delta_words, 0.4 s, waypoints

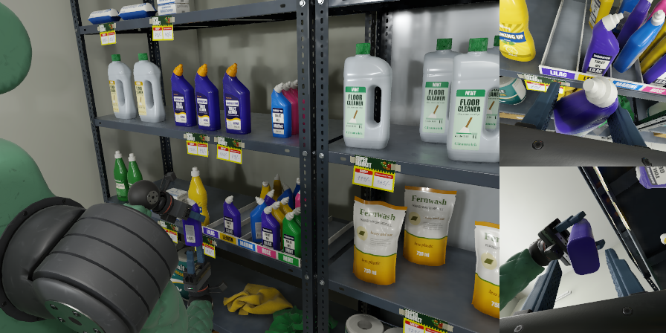R -213 631 1186, 0 -100 0, 33 0 94, 55. L -204 516 1197, 55 59 60, 74 0 -68, 56. Base. Camera 642, -2 29 96, 100 6 0

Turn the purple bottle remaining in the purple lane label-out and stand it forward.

R up 55 away 1 cw 3 L up 1 near 1 close 10 B500500500
